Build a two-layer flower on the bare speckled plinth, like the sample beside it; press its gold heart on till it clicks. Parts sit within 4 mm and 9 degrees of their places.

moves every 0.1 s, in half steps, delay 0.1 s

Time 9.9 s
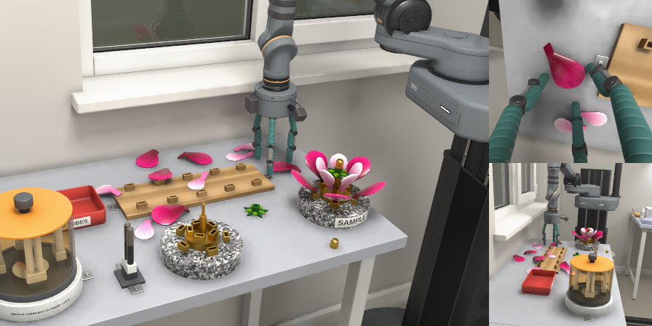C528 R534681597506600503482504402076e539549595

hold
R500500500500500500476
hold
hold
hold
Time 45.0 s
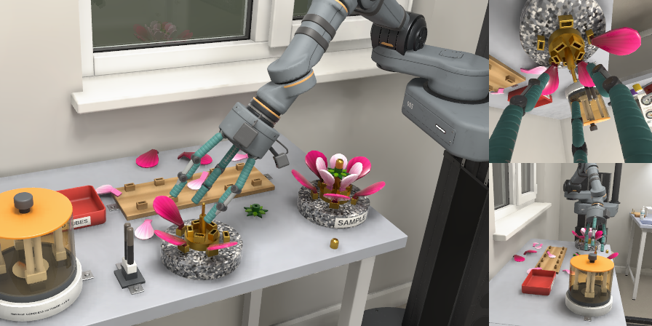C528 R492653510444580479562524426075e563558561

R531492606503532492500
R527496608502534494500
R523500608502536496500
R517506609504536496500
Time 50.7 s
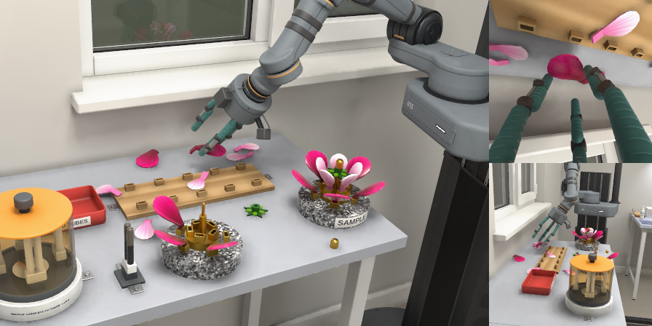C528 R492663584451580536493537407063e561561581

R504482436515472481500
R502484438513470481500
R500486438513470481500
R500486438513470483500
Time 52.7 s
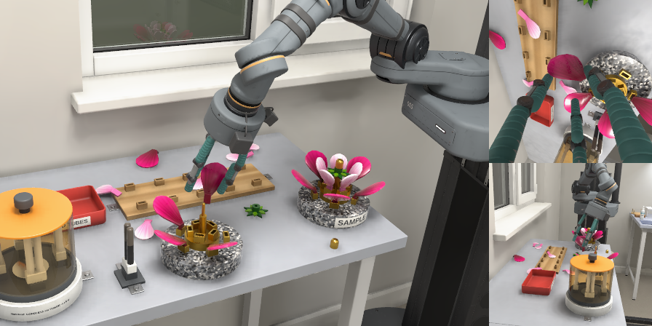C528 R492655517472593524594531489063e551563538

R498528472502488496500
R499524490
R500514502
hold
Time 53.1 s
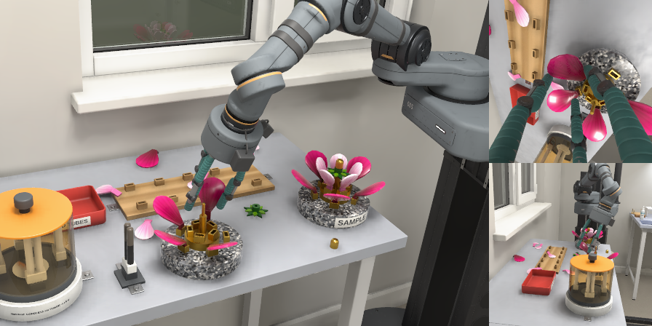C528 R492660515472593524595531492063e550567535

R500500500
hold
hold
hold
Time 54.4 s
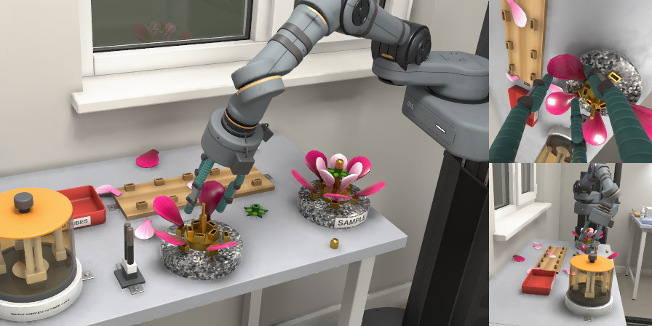C528 R492662515472593524595531492063e550568535

R500496500
R500488500
R500490500
hold
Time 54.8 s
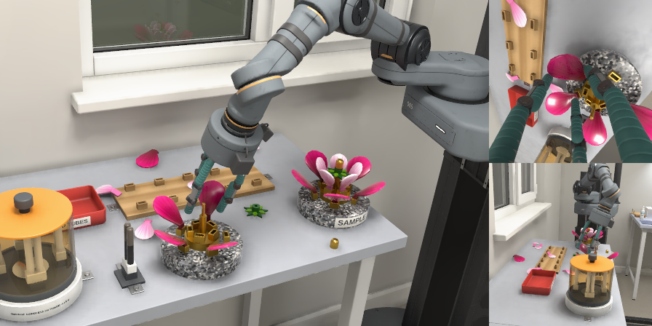C528 R492660515472593524595531492063e550567535

hold
hold
R500500500502502498500
hold
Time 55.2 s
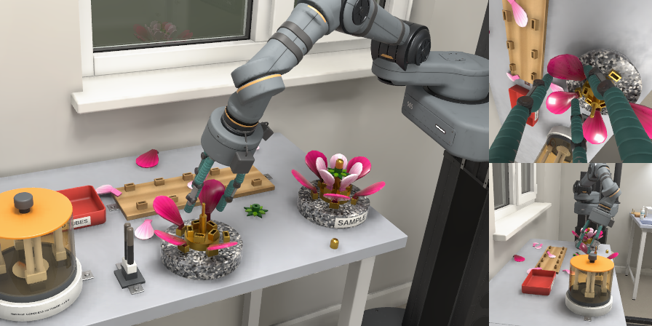C528 R492660515472593524595531492063e550568534

R500504500
R500506500
R502506500
R500506500
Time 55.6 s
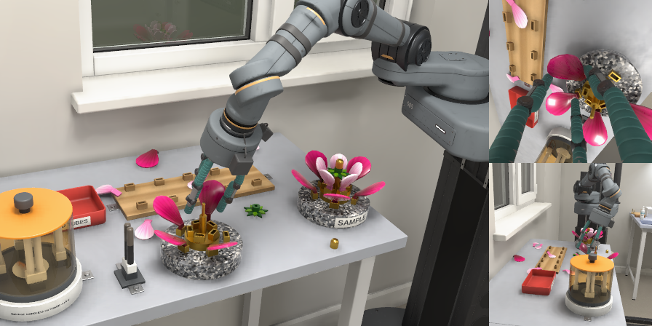C528 R492661515473593525595530492063e550568534

hold
hold
hold
R500506500498500500500
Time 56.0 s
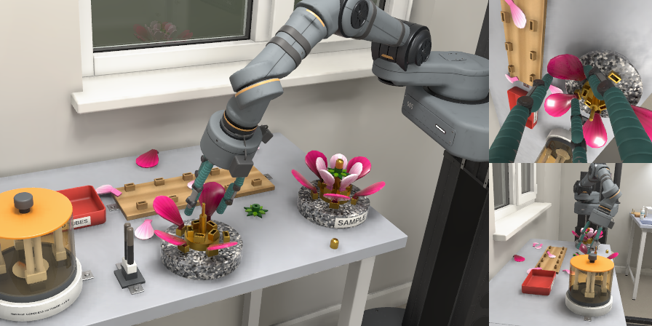C528 R492662515473593525595530492063e550569534

R500512500
R500512500
R500508500500500500510
hold
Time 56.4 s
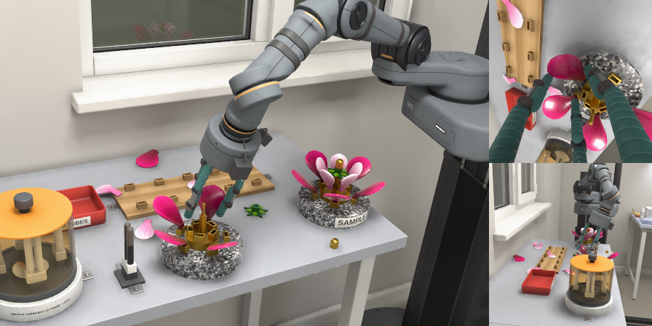C528 R492664515473593524595530491065e549570534

hold
hold
R502496500
R506478496
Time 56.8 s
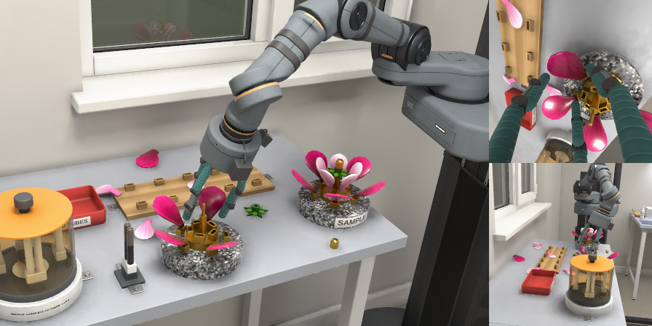C528 R492664515473593524595530491074e549569534

R508458497498500502460e511478511
R499438516498508506460
R483432547495518512460
R474446562493526516460
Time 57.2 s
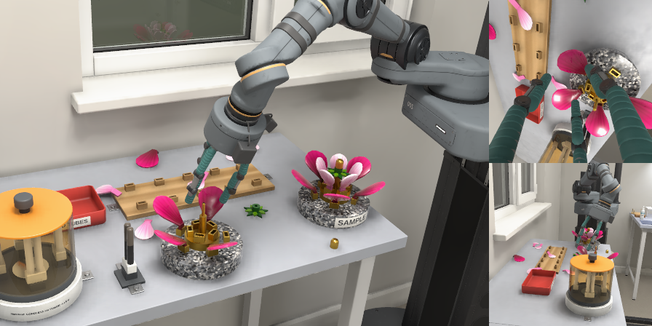C528 R491651520469592524592536482056e552562540

R469466568493530520464
R469480568493530522500
R467488568491530521500
R467494568489530521500
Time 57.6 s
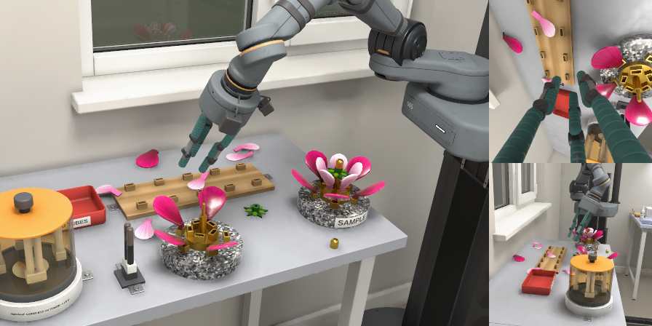C528 R485647533461589526580546462025e553556550

R467500568489528519500
R467506568489528519500
R468508566487528521500
R468512566486528523500
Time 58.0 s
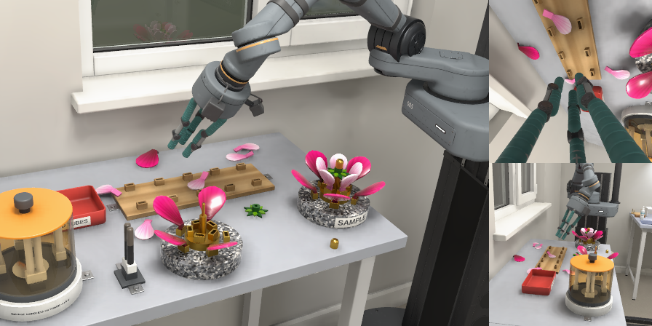C528 R477648550452584527560553440025e552556560

R467514568484528523500
R467518568485528521500
R465520568485526521500
R465526568482526523500e493534546
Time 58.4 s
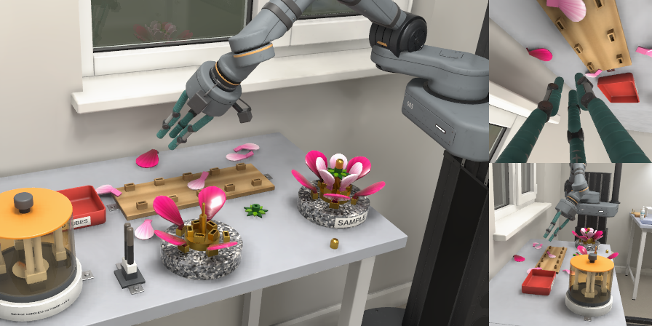C528 R470651563445579528540554426025e550559569

R463530570482526523500e497540550
R463534572480524523500
R461540572480524523500
R459548571480524523500
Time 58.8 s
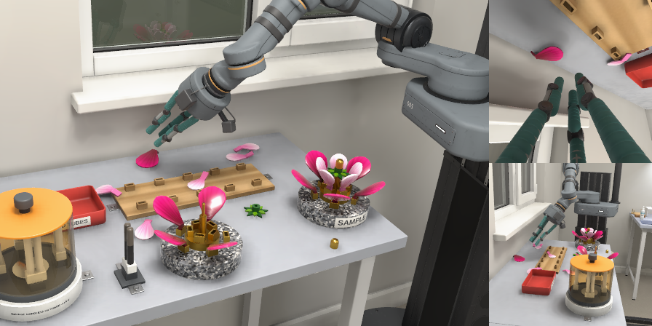C528 R462659578438573529516547413025e549569580

R457556571481522521500
R458558563485516519500
R464554552489510513500
R474544532493506508500
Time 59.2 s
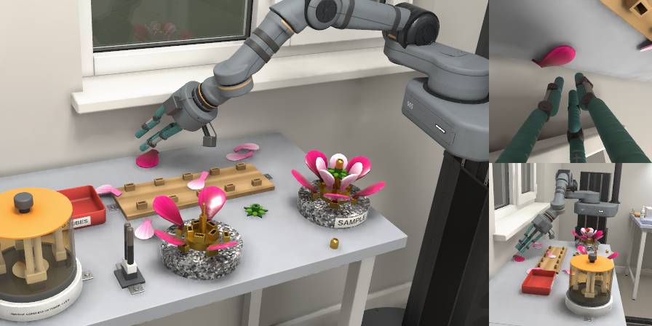C528 R454671592433568529498538408025e546584588

R481532519
R490516505498500502500
hold
hold
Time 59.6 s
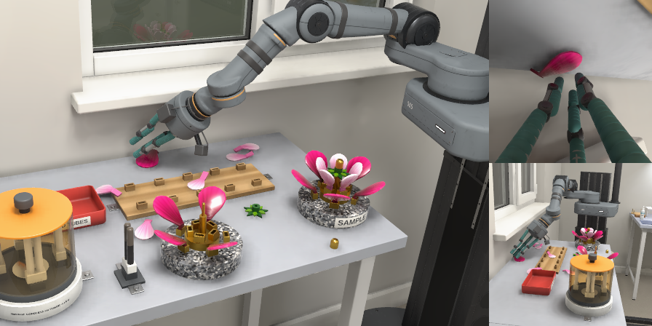C528 R451675594432567529497536407025e544589590

R500500500
R498502500
R492508503
R487514507502500500500
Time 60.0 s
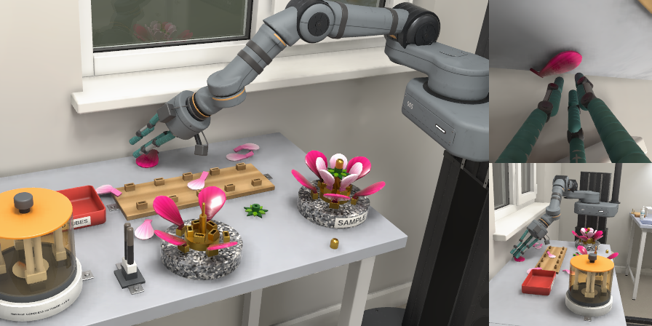C528 R450676595432567529497537407025e544589590

R483518509
R482516507500498502500
R485514507
R494508504
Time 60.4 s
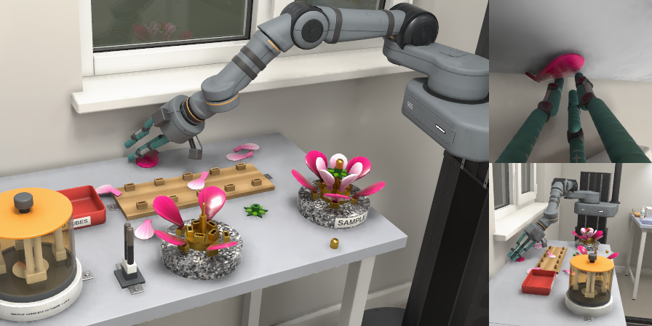C528 R447680597431567529497537407025e541594591

R504504500
R518502499
R534502498
R544502497
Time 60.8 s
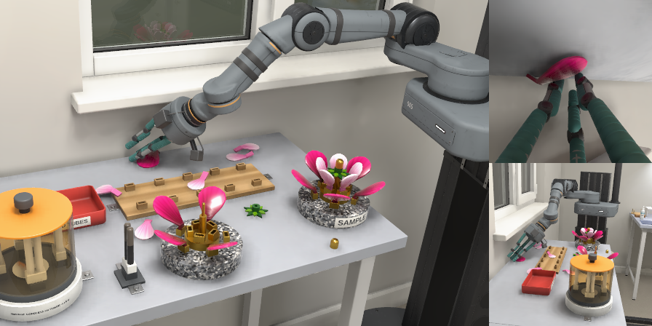C528 R450680596431567529497537407024e544593591

R546502497
R546502497
R546502497
R546502497
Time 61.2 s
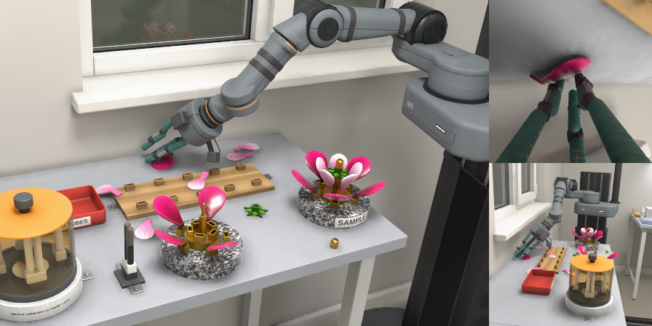C528 R462680595431566529497537407024e552591592

R546502497
R546502499
R548502499
R546504501
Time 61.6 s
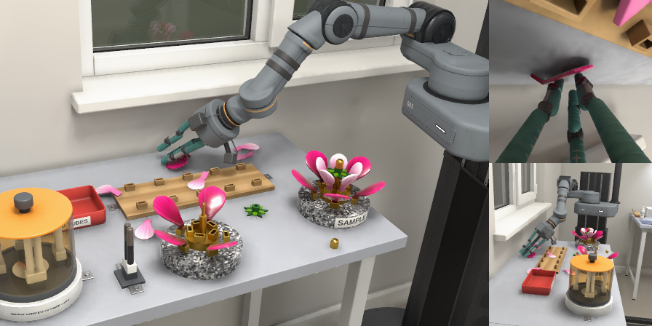C528 R472679595431566528497537407024e559589592

R534504500
R524504500
R512500499
R508494499
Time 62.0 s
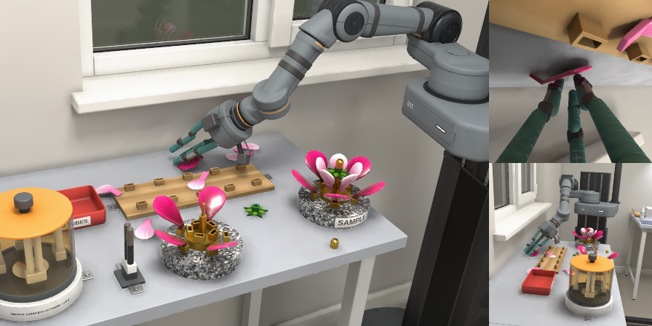C528 R476679594431566529497537407024e563588591

R518482493
R529472488
R521476489
hold
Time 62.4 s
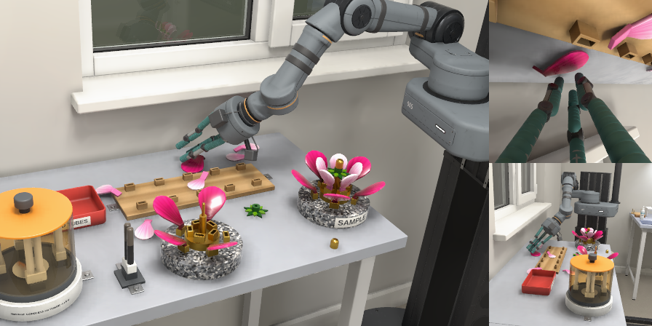C528 R481675593431567529497537407025e566583591

R498502500
hold
R502498500500502500540
R504490496498510498540
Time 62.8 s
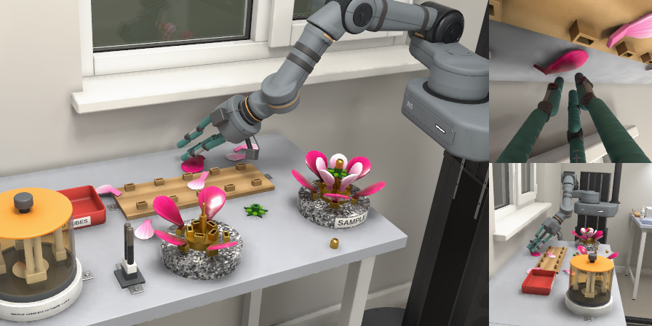C528 R481675593432567529496537407025e566582590

R505486492496520494540
R505486490495528492540
R505492492493532489539
R504492494493534491500
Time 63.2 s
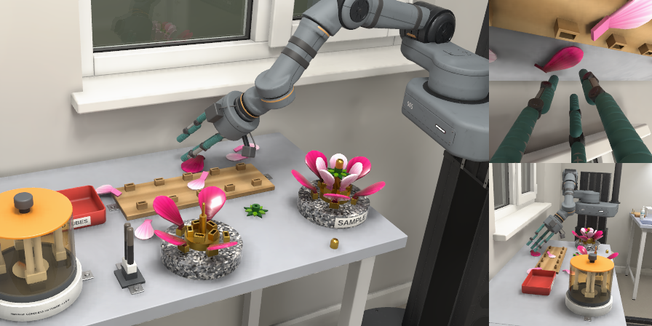C528 R482672591442572538481534408052e561578585

R504494494495534492500
R504496494497534492500
R502496494496534494500
R502496494498534494500
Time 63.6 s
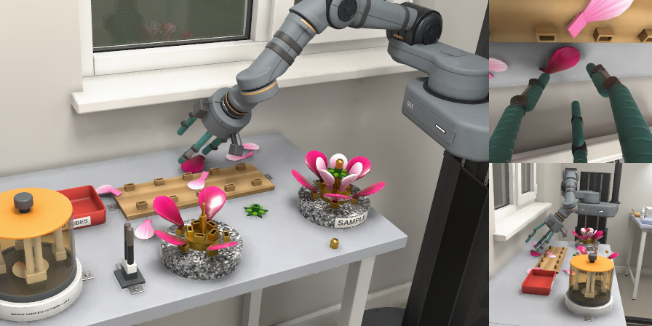C528 R482671590459577549457532415074e553578579

R504496494498534494500
R504498494500534494500
R502498496500532496500
R502498496502532496500
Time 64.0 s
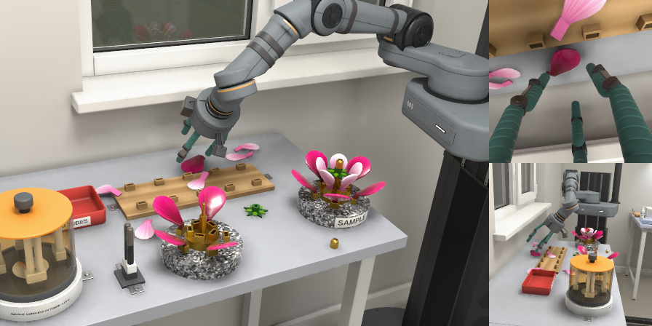C528 R483670589476578557439534428074e545581573

R502500498502534496500
R500504498504530498500
R500508502504526498500
R502504502502514500500
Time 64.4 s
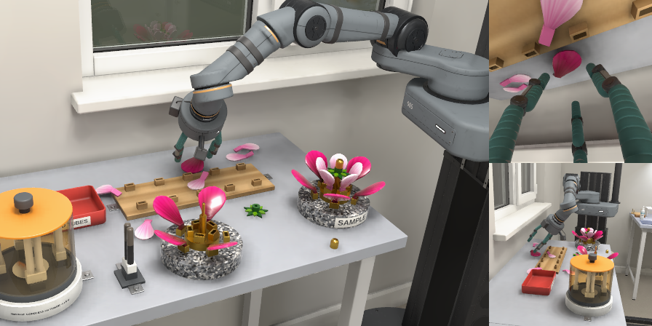C528 R484671588490578562427536443074e537587567

hold
hold
hold
hold
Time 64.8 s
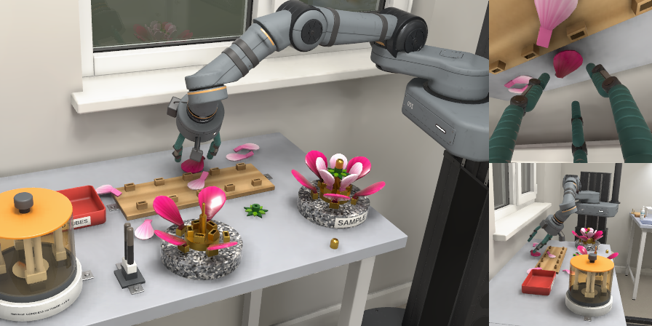C528 R484671589491577563425536444074e537587567

hold
R497514512500504500500
R496528524500508500500
R496530524
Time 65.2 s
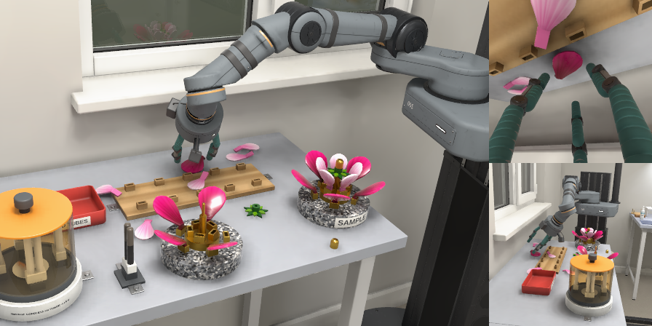C528 R483675592493577563424536447074e535590568

R497524518500502500500
R499514514
R499508508
R498504504
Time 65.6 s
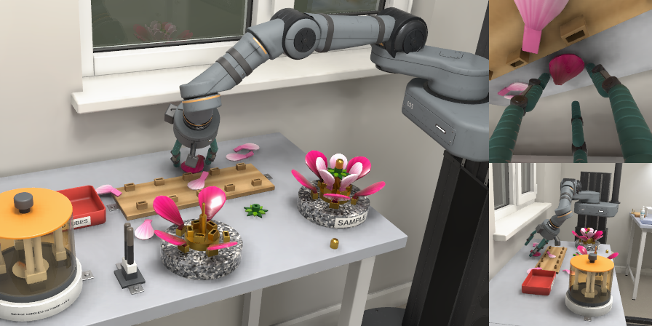C528 R483678594493577563423536447074e534592570

hold
hold
R502502502502500500476
hold
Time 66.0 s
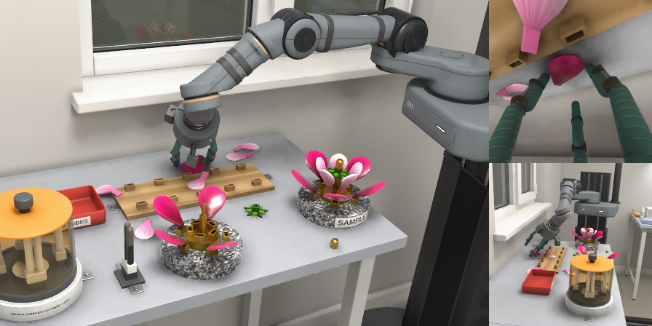C528 R483678594492577563423536447073e534592570

hold
hold
R500502502
hold
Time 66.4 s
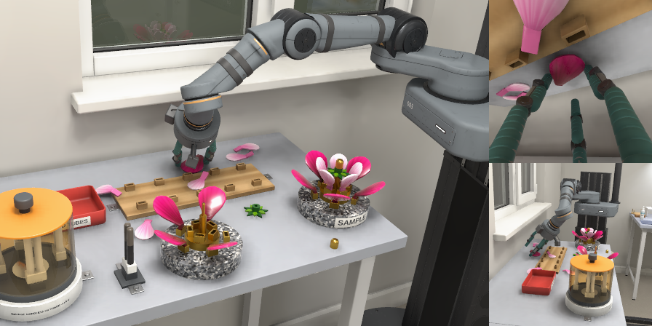C528 R483678594493577563423536447064e534592570

hold
hold
R500500502
R500494502
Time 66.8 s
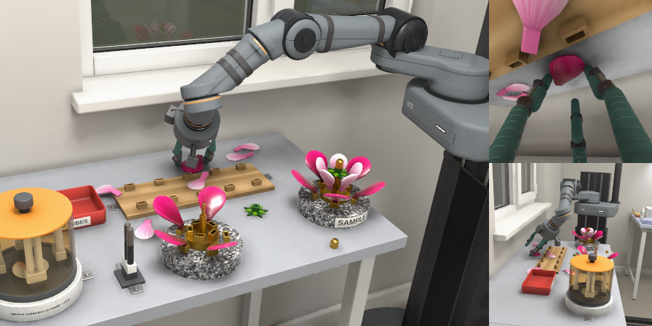C528 R483678594493577563423536447063e534592570

R500488500
R500482498
R500478498
R500474500
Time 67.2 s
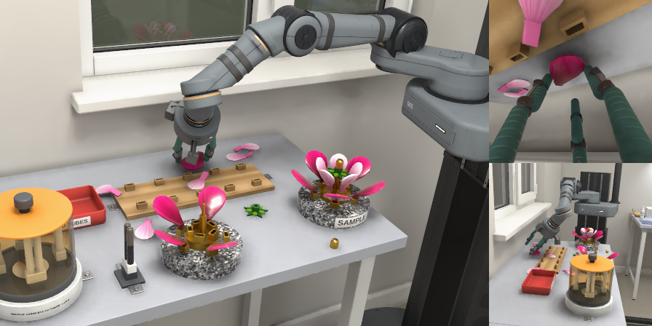C528 R483674594493577563423536447063e535590570

R500476500
R500486500
hold
R500500500
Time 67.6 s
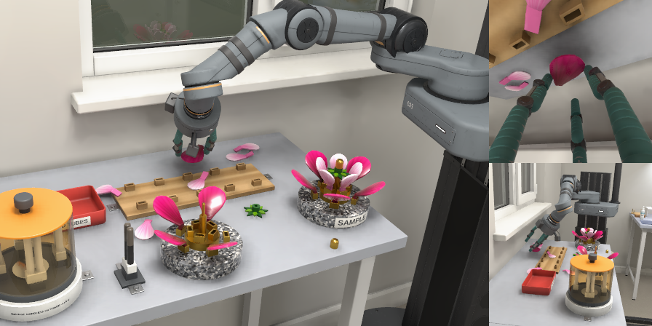C528 R483671594493577564423537447063e535587570

hold
R502498498
R515486491496498496500
R527472480495492492500
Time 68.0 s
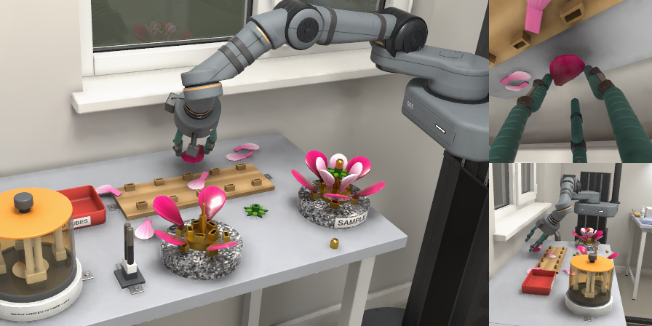C528 R484670593493578563424537446063e536586570

R536468468491484483500
R539472455488480477500
R535478450486476475500
R532482448486474475500
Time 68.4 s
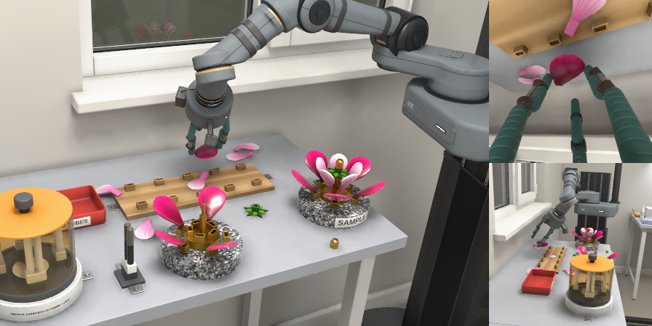C528 R493663583496584554442542430063e541576570

R527484452486474477500
R525486450484474477500
R523488451484474477500
R521488453483474479500e506486498
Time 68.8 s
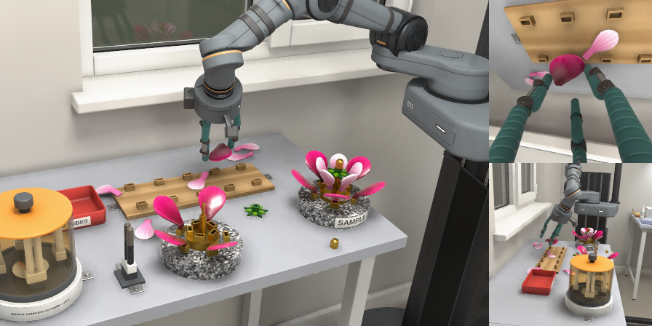C528 R498660572501590543465541416063e543570568

R519488451483472481500e508490499
R519490451483472481500
R519490449483472483500
R517490449481470483500
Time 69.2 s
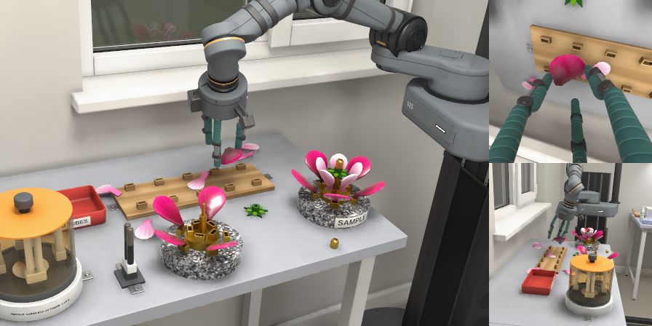C528 R502658563504594534486534407063e544567567

R515492451481470485500
R515492451481470487500
R515492449481470487500
R514492447481470487500
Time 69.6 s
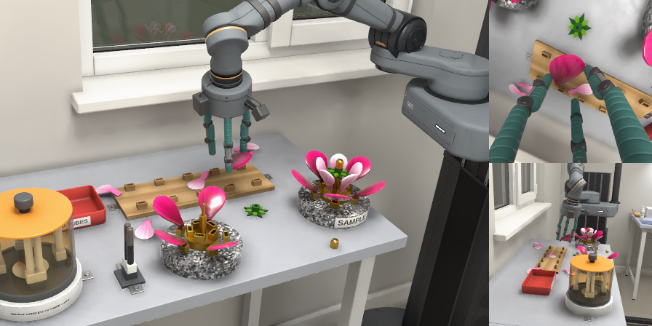C528 R505656552508597522511521403063e545565566

R511492449481470489500
R509494449479470491500
R509494449479468491500
R509494449478468493500
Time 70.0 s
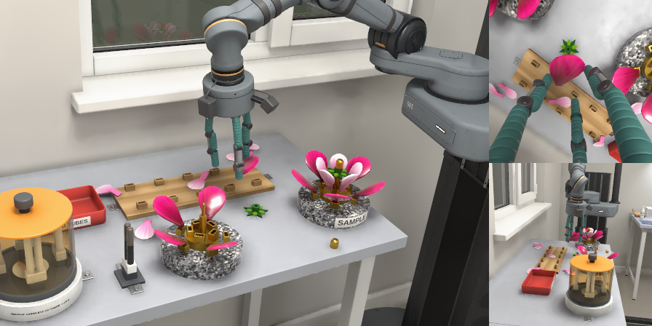C528 R508655539513599508538502408063e545564564

R509494449478470493500
R507494448478470495500
R505496448478470497500
R506496444478468497500
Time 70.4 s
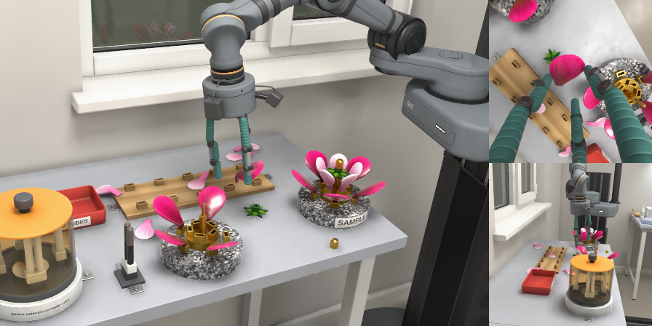C528 R509654528516599495558486420063e544565563

R504496444478470497500
R504498444478470499500e495520492
R502500444476470500500
R498500444476470500500
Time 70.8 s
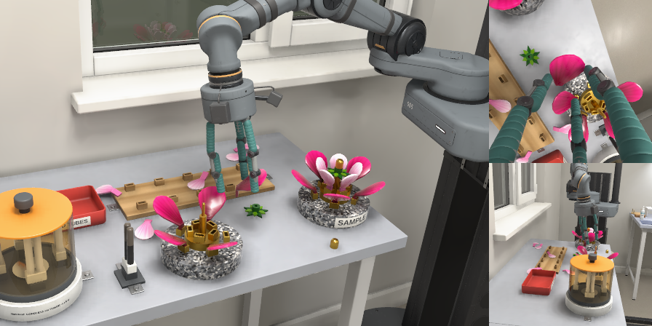C528 R510653517520597485573475436063e543569560

R496504440476470500500
R492508439476472502500
R486516443480478503500
R481522453486484503500
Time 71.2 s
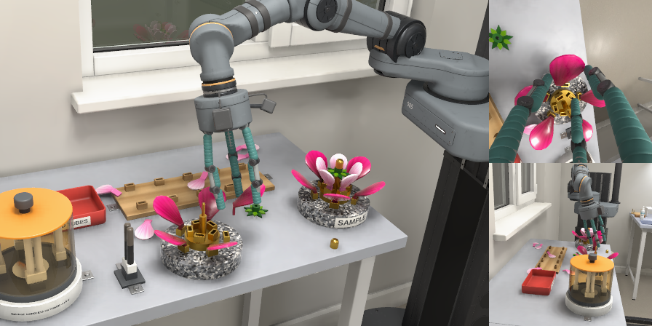C528 R507656503524593473585466459063e539575555

R486526471492492503500
R493524489
R498514500
R500504502500500500500
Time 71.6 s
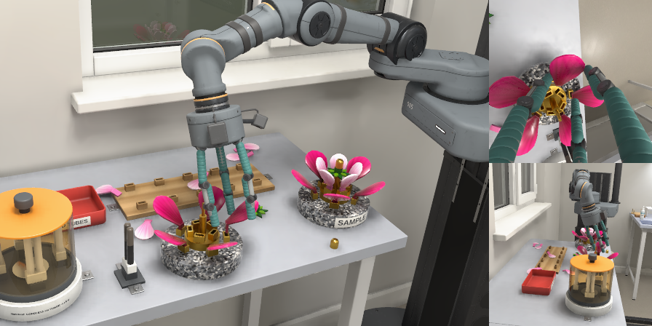C528 R506660500523593471586466462063e537580553

hold
hold
R500502500
R500506500502502500500
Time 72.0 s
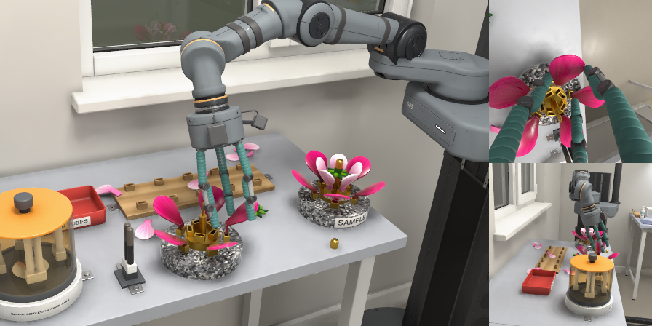C528 R506660500523593471586466462063e537580553

R500508500
R502508500
R502506500
R500506500
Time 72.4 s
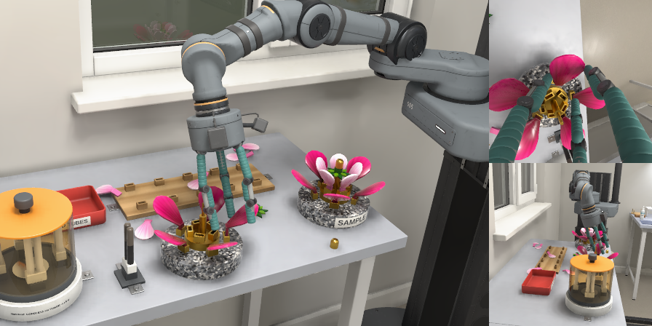C528 R506661500523593472586467461063e537580552

hold
R500502500
hold
hold
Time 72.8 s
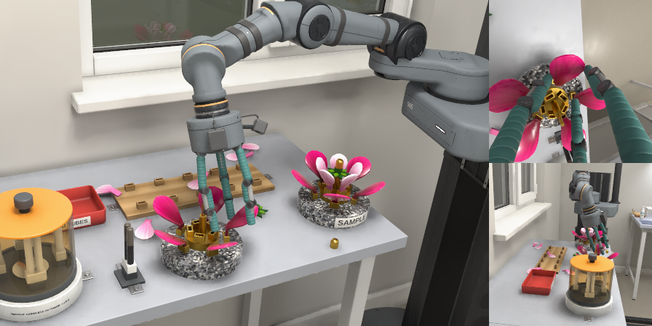C528 R506662500523593472586467461063e537581552

R500508500
R500514500
R500512500
R500506500500500500510
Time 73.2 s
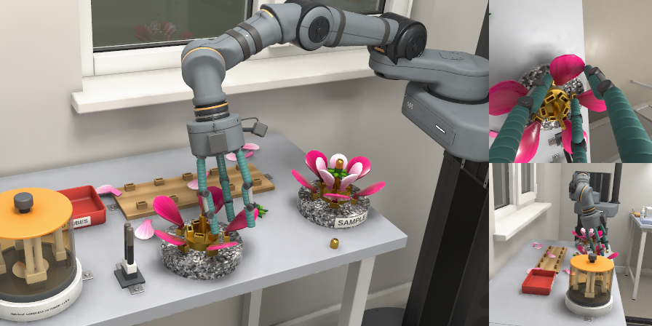C528 R506664500523593472586467461063e537582552

hold
hold
hold
R500496502
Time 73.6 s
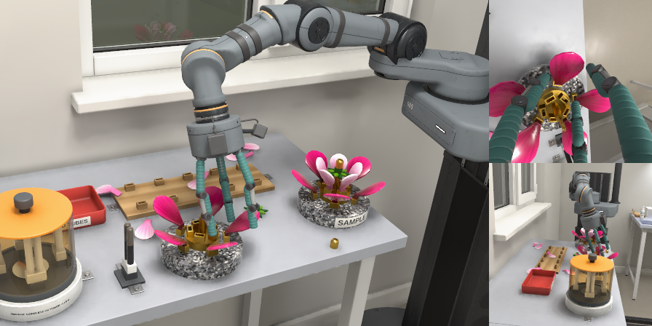C528 R506664500523593472586467461073e537582552

R497480508
R497462520500500502460
R511456549498496506460
R527464578493492512460
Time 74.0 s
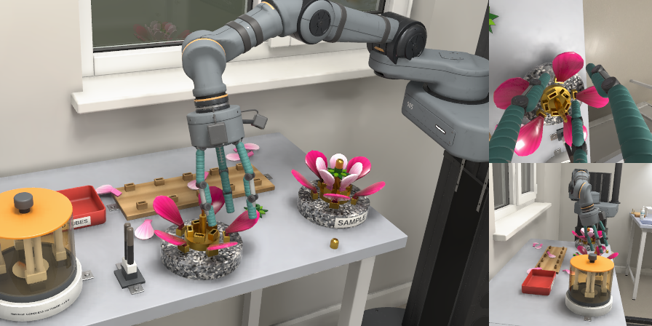C528 R508657507520593471588469463063e539575557

R527476600489488517460e555444610
R519490607489484521500e555456608
R507502609488484523500
R499506606488484523500
